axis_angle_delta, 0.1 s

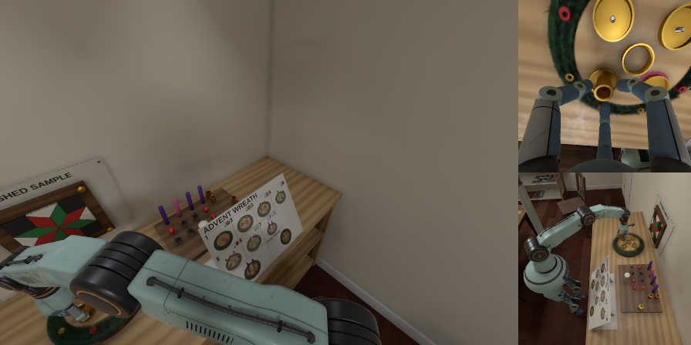R 585 368 86, 3 0 -100, -37 -93 -1, 41, tips 0 -28 146, 25 14 146, -24 14 146. Base. Camera 30 149 782, 56 -57 -60, -71 -70 0

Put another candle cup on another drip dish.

position: 0.3 -3.3 3.0; rotation: -0.09 0.09 0.99 4.0; thumb: 0.0 0.0 0.0; index: 0.0 -0.1 0.0; middle: 0.0 0.0 0.0
